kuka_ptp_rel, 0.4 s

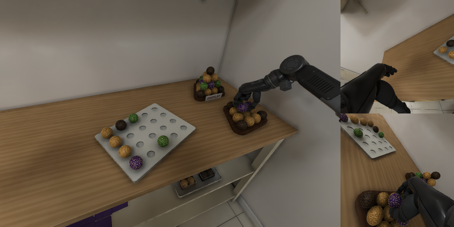R joints 99 66 -85 62 116 -73 -53, 556 -476 79, 0 0 -100, 71 71 0, 25, tips 15 18 124, 15 71 125, 7 45 62, -10 43 56, -22 42 51. L joints 149 68 -92 137 99 -111 91, 317 281 243, 0 0 -100, -88 -48 0, 96, tips 15 12 123, 21 -106 124, 4 -106 125, -13 -107 122, -28 -104 102. Torso joints 216. Base. Head -15 33. Camera 138 -23 453, 75 -21 -63, -25 -97 3

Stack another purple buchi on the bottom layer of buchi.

R: PTP_REL {A1 -0.45, A2 -0.14, A3 0.05, A4 -0.03, A5 0.03, A6 0.41, A7 -0.10}
R: GRIP(10.5)
R: SET_thumb({thumb_x -0.3, thumb_y -4.0, thumb_z 1.0})
R: SET_index({index_x -1.0, index_y 3.7, index_z 1.6})
